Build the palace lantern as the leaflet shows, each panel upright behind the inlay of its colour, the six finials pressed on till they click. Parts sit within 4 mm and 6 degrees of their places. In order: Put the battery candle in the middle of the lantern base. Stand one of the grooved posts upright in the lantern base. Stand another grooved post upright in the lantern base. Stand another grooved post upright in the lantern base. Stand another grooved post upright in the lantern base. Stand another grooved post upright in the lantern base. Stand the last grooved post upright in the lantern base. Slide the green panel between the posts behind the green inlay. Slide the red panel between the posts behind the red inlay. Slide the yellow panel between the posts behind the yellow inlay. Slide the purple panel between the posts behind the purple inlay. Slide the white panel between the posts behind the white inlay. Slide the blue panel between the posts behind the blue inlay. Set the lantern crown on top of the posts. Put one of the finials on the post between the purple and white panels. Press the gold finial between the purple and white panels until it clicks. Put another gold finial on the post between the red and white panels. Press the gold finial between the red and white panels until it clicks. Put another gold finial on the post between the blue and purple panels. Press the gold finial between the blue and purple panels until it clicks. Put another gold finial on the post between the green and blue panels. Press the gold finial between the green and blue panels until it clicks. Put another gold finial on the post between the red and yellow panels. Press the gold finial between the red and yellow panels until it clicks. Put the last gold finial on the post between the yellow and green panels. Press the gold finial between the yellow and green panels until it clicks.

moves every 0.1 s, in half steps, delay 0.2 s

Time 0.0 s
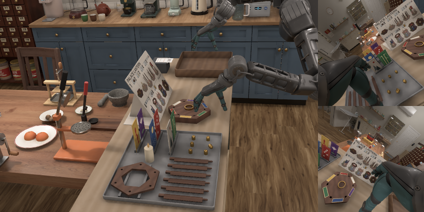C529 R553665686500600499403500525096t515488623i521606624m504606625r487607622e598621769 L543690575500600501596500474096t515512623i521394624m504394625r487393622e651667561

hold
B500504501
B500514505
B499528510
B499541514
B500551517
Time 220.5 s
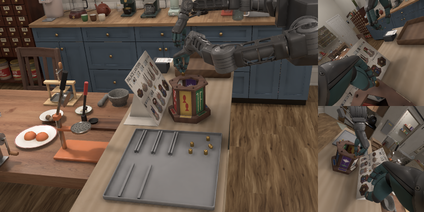C529 R525677744500600500440500420028t515526624i524568625m506569625r490541566e626629763 L524695690499600500570501429000t516459624i524449625m506450625r490460565e559639582

hold
hold
L505506494
L505484489t500495499i499504499m500502500r500499499
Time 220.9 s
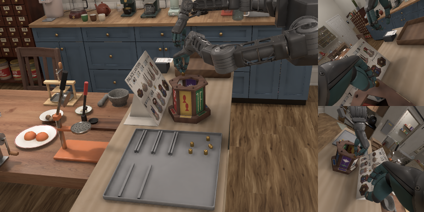C529 R525677744500600500440500420028t515526624i524568625m506569625r490541566e626629763 L523695690500600501570501429000t516460624i524450625m506451624r490460562e559639582

L508466473t500498500i500502500m500501500r500499500
L512458450t500506500i501490501m500493499r500500501
L521474417t500518500i500481500m500484500r500501503e485486414
L531492395t500515500i500483500m500482500r500501504e492494390
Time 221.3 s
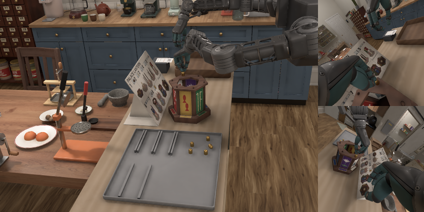C529 R526677744500600500440500420028t515526624i524568625m506569625r490541566e626629763 L525693688501600500570499429000t515459624i524450625m507451625r490459561e558638579

L534508384t500511500i500488499m500486501e502504382
L535518382i500495500e513508382
L533526381r500500501e523508385
L533532383e532506385
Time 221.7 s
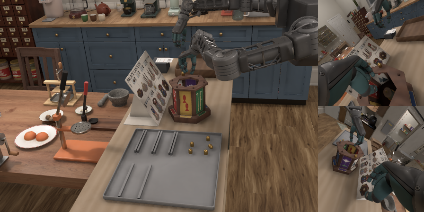C529 R525677744500600500440500420028t515526624i524568625m506569625r490541566e626629763 L530689666500600500571500429027t515475624i524432626m507433625r490460565e556637557

L531538386e541508389
L530542388e549506395
L528550392e556506403
L524556396e561508412
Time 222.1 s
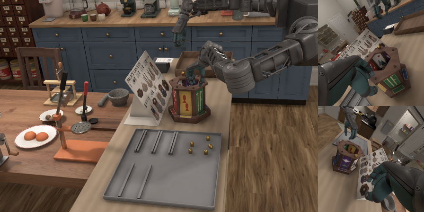C529 R525677744500600500440500420028t515526624i524568625m506569625r490541566e626630763 L537695640500600500571500429031t515476624i524430626m507430625r490460566e563639532

L521568402e563510421
L519576407e560506433
L516586419
L510594432
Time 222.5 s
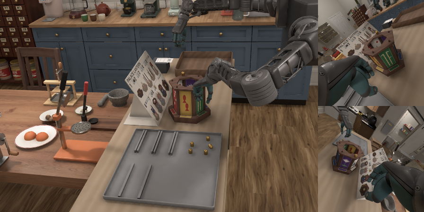C529 R525677744500600500440500420028t515526624i524568625m506569625r490541566e626629763 L543707618501600500571500429031t515477624i524430626m507430625r490460566e576641512

L501600450
L496600465
L496578480
L498550490
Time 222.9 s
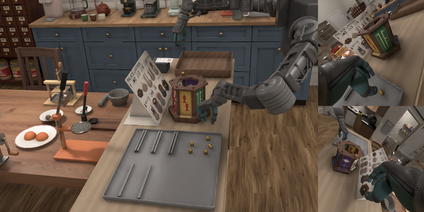C529 R526677744500600500440500420028t515526624i524568625m506569625r490541566e626629763 L545727603501600500571499429031t515477624i524430626m507430625r490460566e586644504

L497524496
L497510501
Le495496502
L500500500
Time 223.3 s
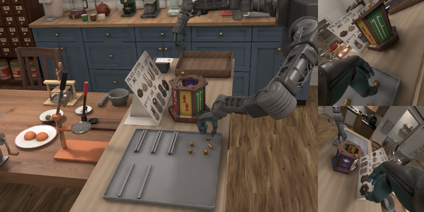C529 R525677744500600500440500420028t515526624i524568625m506569625r490541566e626629763 L545739600501600500571499429031t515477624i524430626m507430625r490460566e587649505

hold
hold
hold
hold
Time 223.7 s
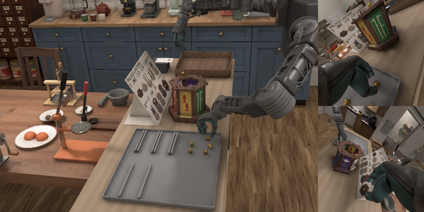C529 R525677744500600500440500420028t515526624i524568625m506569625r490541566e626629763 L544740600501600500571499429031t515477624i524430626m507430625r490460566e586649506

L500512500
L500522500
L502526501
L500524500
L500518500
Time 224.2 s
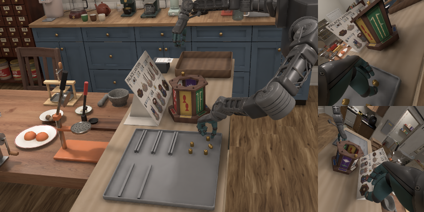C529 R525677744500600500440500420028t515526624i524568625m506569625r490541566e626629763 L545742600501600500571499429031t515477624i524430626m507430625r490460566e586650506

L500510500t500495500i500506500m500505500
L500504500
L500502500i500507500m500505500
Lt499496500i500507499m500505500
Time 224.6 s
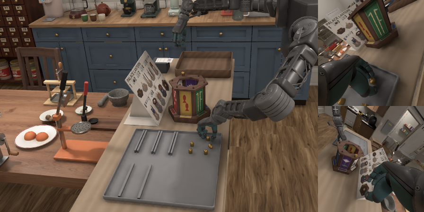C529 R525677744500600500440500420028t515526624i524568625m506569625r490541566e626629763 L545746600501600500571499429029t515476624i524431626m507431625r490460566e586652507

Li500506499m500505500
Lt500496500i500506500m500505500
Lt500496500m500505500
Lt500501500i499500500m500505500
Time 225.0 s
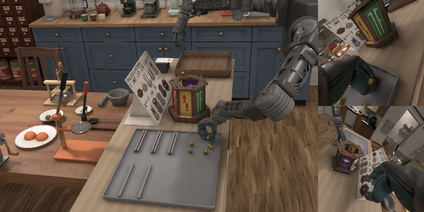C529 R525677744500600500440500420028t515526624i524568625m506569625r490541566e626629763 L545746600501600500571499429017t515471624i524439625m507437625r490460566e586652507

Lt500499500i499501500m499501500
Lt501494499i499504499m499502499
Lt501488497i499507498m499503498r500500497
Li499506498m500503498
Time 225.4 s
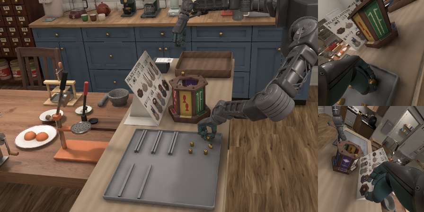C529 R525677744500600500440500420028t515526624i524568625m506569625r490541566e626629763 L545746600501600500571499429013t515470625i524442626m507442626r490460566e586652507

Li499507498m500504498r500500497
Lr500500497
hold
Lr500500497
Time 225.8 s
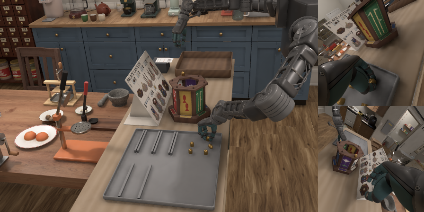C529 R525677744500600500440500420028t515526624i524568625m506569625r490541566e626629763 L545746600501600500571499429010t514468624i524443626m506442625r490460563e586652507

hold
L500494500t502489497r500499497
L498466504
L496432509498500499500i498507497m500505498r500499498
